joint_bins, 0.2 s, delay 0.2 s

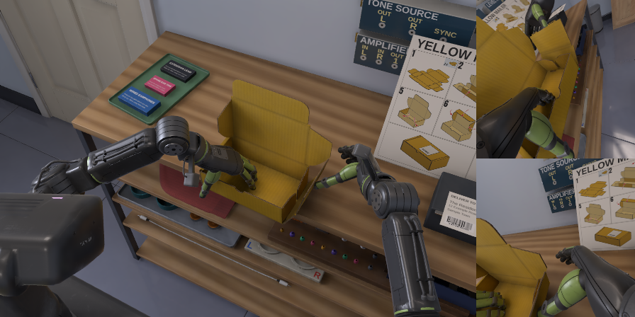R joints 60 49 -51 88 83 -48 52, 610 -173 875, 5 78 -63, 99 -11 -6, 96, tips 16 -12 123, 22 105 124, 4 106 126, -13 107 122, -28 104 102. L joints 58 25 -51 99 57 -81 9, 507 38 800, -2 4 -100, -66 75 4, 96, tips 15 12 123, 21 -106 124, 4 -107 125, -13 -107 122, -28 -104 103. Torso joints 270. Base. Camera -51 -345 1704, 55 34 -76, 47 -88 -6

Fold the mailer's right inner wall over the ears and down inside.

128 126 128 126 129 128 129 255 127 128 128 128 128 128 128 128 128 128 128 128 128 128 128 128 128 128 128 128 128 128 255 128 128 128 128 128 128 128 129 128 128 128 128 128 128 128 128 128 128 128
